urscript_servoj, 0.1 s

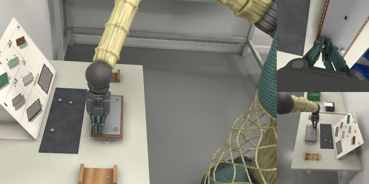R joints 116 30 39 92 116 55 -21, 816 -207 48, 1 0 -100, -90 43 0, 7. Torso joints 635. Base. Camera 1141 586 918, -40 -66 -63, -89 45 9
servoj([2.0251, 0.5190, 0.6807, 1.5997, 2.0307, 0.9554, -0.3679])
rq_move(238)
set_torso([0.635])
set_base([0.000, 0.000, 0.0000])

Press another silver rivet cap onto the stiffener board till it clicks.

servoj([2.0277, 0.5202, 0.6811, 1.6017, 2.0301, 0.9565, -0.3669])
rq_move(203)
set_base([0.000, 0.000, -0.0002])
